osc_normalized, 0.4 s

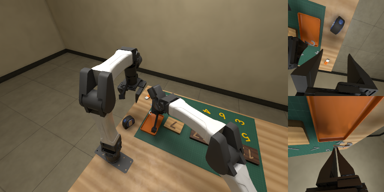R 378 218 57, 60 34 -72, -44 90 6, 6. L 303 353 161, 7 1 -100, -13 99 0, 75. Camera -88 41 649, 63 36 -68, 49 -87 0

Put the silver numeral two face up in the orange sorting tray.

[-0.011, -0.031, -0.088, -0.058, 0.027, -0.031, 1.00, 0.000, 0.000, 0.000, 0.000, 0.000, 0.000, -1.00]
